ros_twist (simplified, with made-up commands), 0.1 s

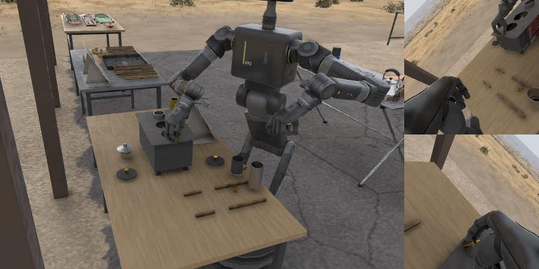R 509 -108 199, 2 1 -100, 98 -21 1, 6, tips 8 36 122, 22 54 122, 7 61 126, -10 43 56, -22 42 51. L 448 340 341, 0 -1 -100, -70 71 0, 24, tips 17 -20 107, 16 -73 108, 6 -43 75, -10 -40 66, -22 -39 60. Base. Camera 1483 756 883, -72 -53 -45, -61 79 4

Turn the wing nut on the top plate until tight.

right_twist: {linear: {x: 0.000, y: 0.000, z: 0.000}, angular: {x: 0.00, y: 0.00, z: 0.00}}
right_gripper: {position: 0.000}
right_thumb: {thumb_x: -0.077, thumb_y: -0.132, thumb_z: 0.041}
right_index: {index_x: 0.000, index_y: 0.022, index_z: 0.001}
right_middle: {middle_x: 0.005, middle_y: 0.089, middle_z: 0.040}
right_ring: {ring_x: 0.000, ring_y: 0.000, ring_z: 0.000}
right_little: {little_x: 0.000, little_y: 0.000, little_z: 0.000}
left_twist: {linear: {x: 0.000, y: 0.000, z: 0.000}, angular: {x: 0.00, y: 0.00, z: 0.00}}
left_gripper: {position: 0.024}
left_thumb: {thumb_x: 0.000, thumb_y: 0.000, thumb_z: 0.000}
left_index: {index_x: 0.000, index_y: 0.000, index_z: 0.000}
left_middle: {middle_x: 0.000, middle_y: 0.000, middle_z: 0.000}
left_ring: {ring_x: 0.000, ring_y: 0.000, ring_z: 0.000}
left_little: {little_x: 0.000, little_y: 0.000, little_z: 0.000}
cmd_vel: {linear: {x: 0.000, y: 0.000}, angular: {z: 0.00}}
